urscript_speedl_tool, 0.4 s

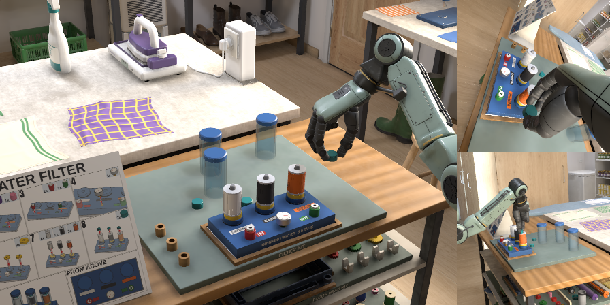R 244 747 1327, 1 100 0, -99 1 -12, 20, tips 20 37 148, 30 77 150, 8 76 149, -13 52 67. Base. Camera 927, 0 49 87, 100 0 0

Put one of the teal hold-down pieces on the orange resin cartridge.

speedl(in_tool([-0.001, 0.163, -0.005, 0.00, 0.00, 0.00]), a=5)
rq_move(244)
set_thumb([0.000, 0.000, 0.000])
set_index([0.000, 0.000, 0.000])
set_middle([0.000, 0.000, 0.000])
set_ring([0.000, 0.000, 0.000])
set_base([0.000, 0.000, 0.000])
